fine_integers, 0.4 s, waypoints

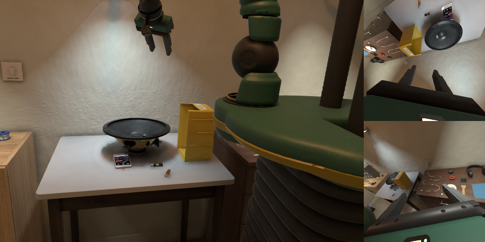R 347 -395 453, 66 53 -53, 53 -83 -16, 110. L 416 407 472, 72 -22 -66, 41 90 15, 52. Base. Camera -613 453 513, 95 -12 -28, -11 -99 5
34700,-39452,45266,-23735,-5859,-12244,11000,41552,40664,47232,5647,22250,-468,5197,0,0,0

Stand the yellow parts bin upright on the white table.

34727,-39429,45261,-23743,-5857,-12242,11000,46387,36696,37729,10407,21235,-3265,5197,2,4,-1
